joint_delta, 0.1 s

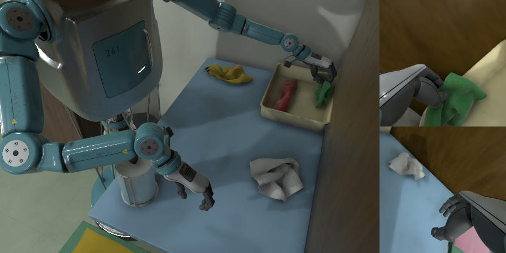R joints 44 34 -52 99 30 -67 36, 531 -160 902, 0 0 -100, 97 25 0, 41, tips 15 19 124, 21 75 125, 4 75 125. L joints 35 45 -15 45 70 -18 -25, 598 603 883, 41 11 -91, -88 -23 -42, 0, tips 16 -44 121, 19 -58 124, 4 -57 124. Torso joints 367. Base. Camera 791 -495 1582, -45 55 -70, 77 63 0

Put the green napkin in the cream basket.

R500500500500500500500499t500501500i500499500m500499500 L462511511541464504552500t502482492i501515493m500507497 B500500500
